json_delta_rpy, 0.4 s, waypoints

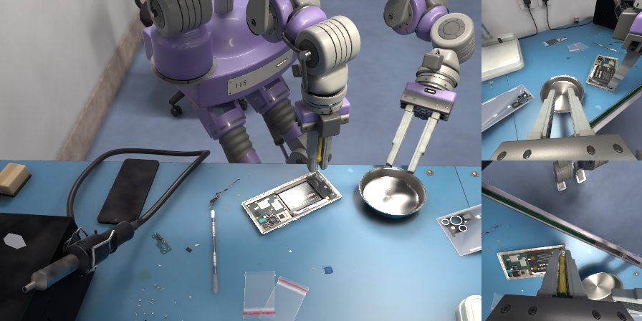R 399 -219 798, 0 0 -100, 43 90 -1, 11. L 513 -136 825, 25 -80 -54, -95 -30 0, 24. Camera 764 -653 1365, -58 42 -70, 64 77 -7

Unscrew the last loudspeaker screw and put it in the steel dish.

{"right": {"position": {"x": -0.2, "y": -0.1, "z": -0.1}, "rotation": {"roll": 0.3, "pitch": -0.3, "yaw": -56.2}, "grip": 0.00}, "left": {"position": {"x": 0.0, "y": 0.0, "z": -0.1}}}
